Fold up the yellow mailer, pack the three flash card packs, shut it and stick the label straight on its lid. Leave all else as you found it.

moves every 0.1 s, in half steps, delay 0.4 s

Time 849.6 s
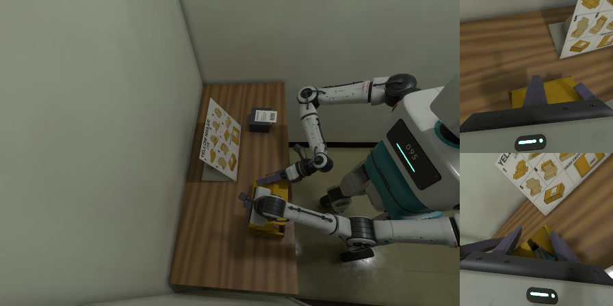C560 R508737350419559503550567555078e562693423 L489736323465589529525479595000e582702288

hold
R499504502 L510502501500506500500
L528506505500514500500
L538508506500520500500
L540508506500520500500
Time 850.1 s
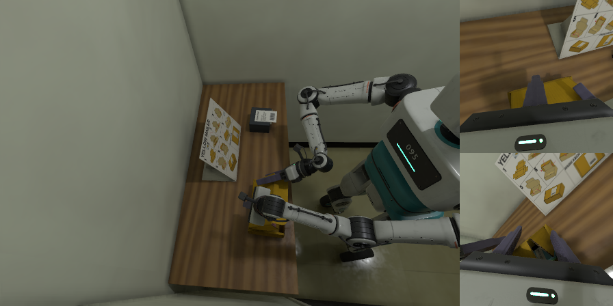C560 R508737350419559502550567555078e562693423 L489736322465589530524478594000e582702288

R518492503 L532510504500514500500
R550470507e497492503 L518510501
R572450508e495488503 L511506499
R580446510502498499500e495488497
R579446506505490497500e494486498
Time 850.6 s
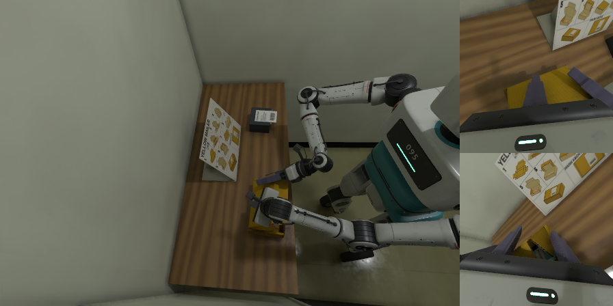C560 R510737350419559503550566555078e562693424 L498738323469588535538478590000e586709286

R576446501508480494500e493478504
R566456494511474490460 L502500501
R545472485511472490460 L504504501
R525490474511470490460 L506508500
R515504467509470488460 L507510498
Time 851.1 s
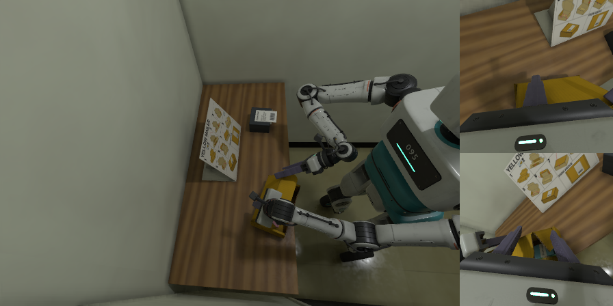C560 R531722352421561497547564561078e561689425 L499739323470589535539478590000e587710286

R510524461509470488460 L507510498
R507542456511470488462e499500504 L506508500
R506562454512468487500e501504502 L504506499
R507582450510466484500e504510499
R504582460508474484500e506518502 L496506499
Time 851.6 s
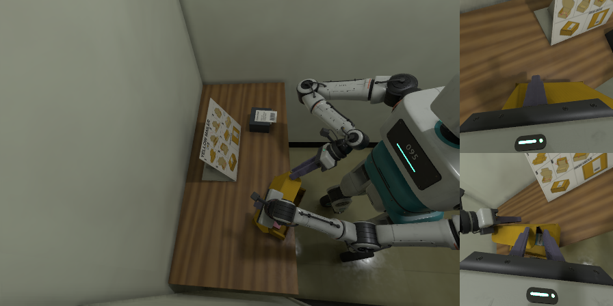C560 R538720345429569482532553578037e560685426 L501741323469589535539478590000e588712286

R501556482
hold
R501536498
hold
hold
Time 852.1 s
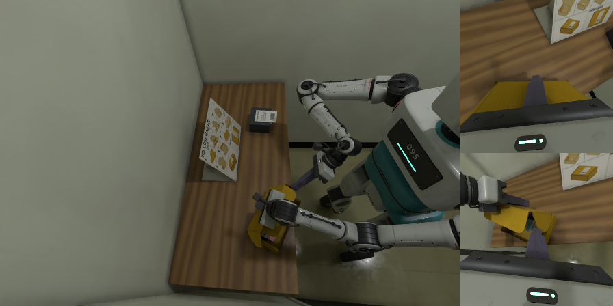C560 R539728336437573474517546587000e559685425 L502741323469589535539478590000e589713286

hold
R501532498503498490500
hold
L494506498
hold
R498532499 L494506498
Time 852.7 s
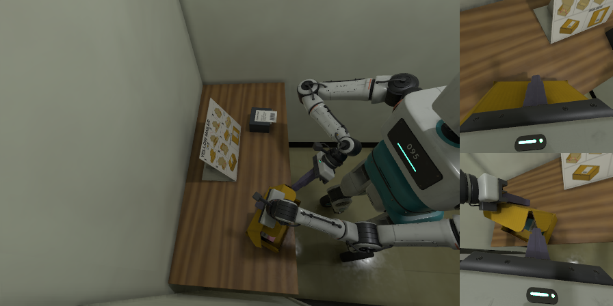C560 R539728335437573473516546587000e560685425 L502741323469589535539478590000e589713286

hold
hold
R500514500502500494500 L470488511
R504498499501500498500 L445468521500500500500
R515488491502502499500 L448440509498496506500
R531488483508506494532 L464416489499492512500
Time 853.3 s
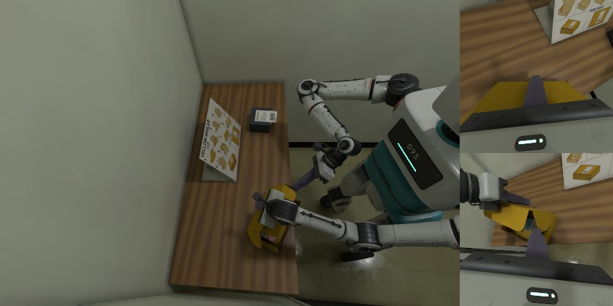C560 R539728335438573473516546587000e560685425 L501741323469589534538479590000e589713286

R533502477516512488500e476492415 L473404476498490514500
R524518479522516485500e477484405 L475406471498490514500
R516528486525518484500e481474413 L479418461498490514500
R511530488525518484500e490474421 L487432447496490514500
R505532489523518483500e495476433 L496456429496490514500
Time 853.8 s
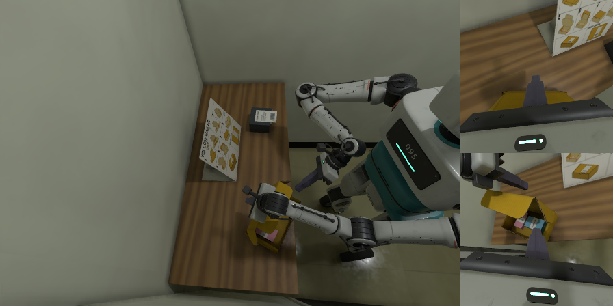C560 R544727333439576478520541589000e556685414 L491727323463587532536481592000e580701287

R498536493523518481500e497474441 L502476414498488514500
R490540497523518481500e499476448 L507490403498488514500
R487538501522516485500e501482455 L510494399496488515500
R493524502513510491500e503492474 L510494399496488515500
Re500494492 L508494405498490514500
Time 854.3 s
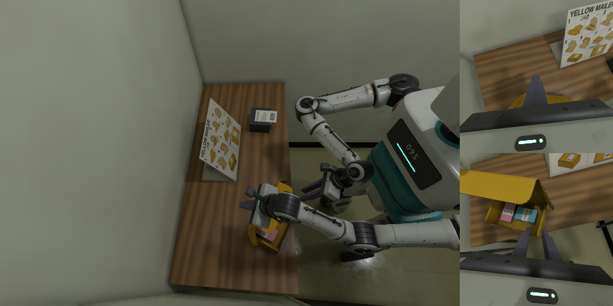C560 R547736329453588510542513590032e553678393 L487708306447581525527488596000e580700279

L505496441498494508500
hold
hold
hold
hold
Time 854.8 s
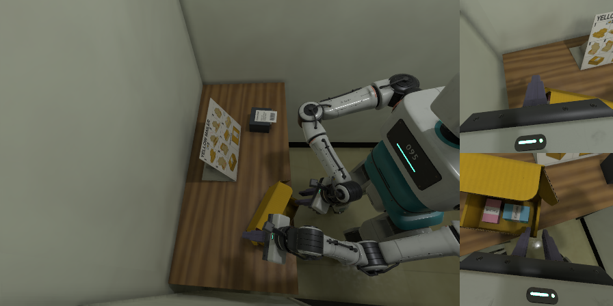C560 R546741329461589523550500587032e553675387 L489706282436574518520493598000e586709268

hold
L502500501
L504500501
hold
hold
L500500500
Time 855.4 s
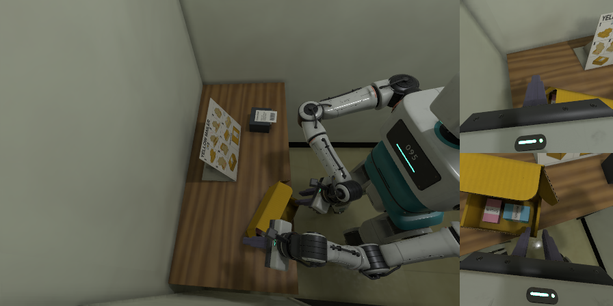C560 R546741329461589522550500587032e553675387 L490706282435574517519494598000e586709268

hold
R496510501
R488530505e499494504
R481542510e498494506
R481540510e500504508
R485536511
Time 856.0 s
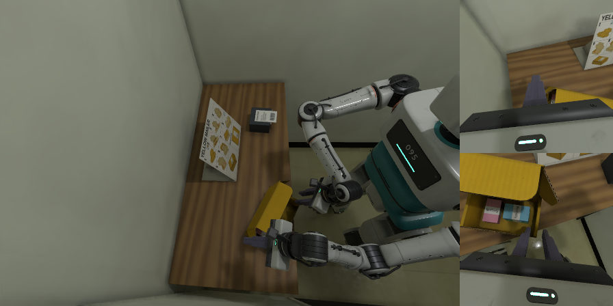C560 R545743329461589522550500587032e553675387 L490706282435574517519494598000e586709268

R485532509
R488528507
hold
hold
R501500498500500500468
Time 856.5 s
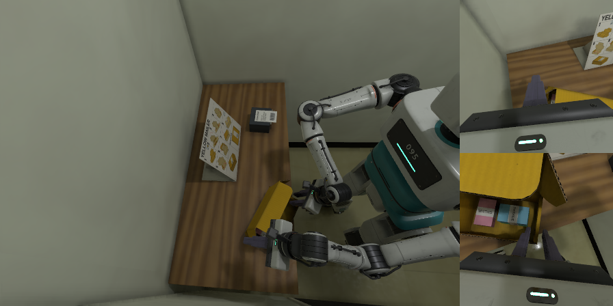C560 R540753332461589523550500587032e553677389 L490706282436574517519494598000e587709268

R500500500
hold
hold
hold
hold
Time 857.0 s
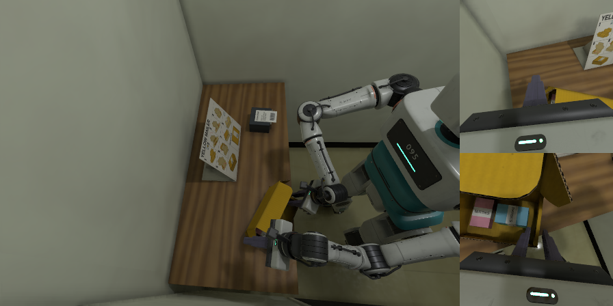C560 R540754332461589523550500587032e553678389 L490706282436574517519494598000e587709268

hold
hold
R483500510500490500500
R465500522500480500500
R459500531500478500500
R461500531500478500500
